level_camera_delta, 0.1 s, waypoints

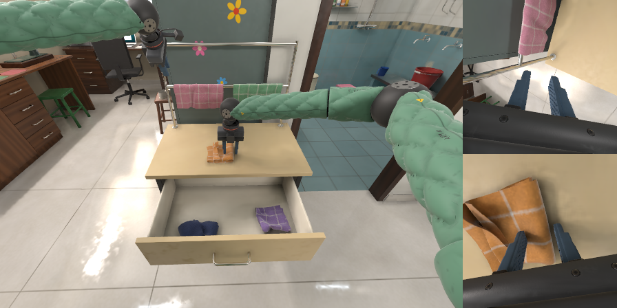R -3 541 675, -1 100 0, 100 1 0, 42. L -254 211 774, -2 83 56, 2 56 -83, 28. Base. Head 0 39. Camera 1360, 0 64 77, 100 0 0

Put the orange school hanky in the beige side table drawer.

R500503500 L500500500 B500500500
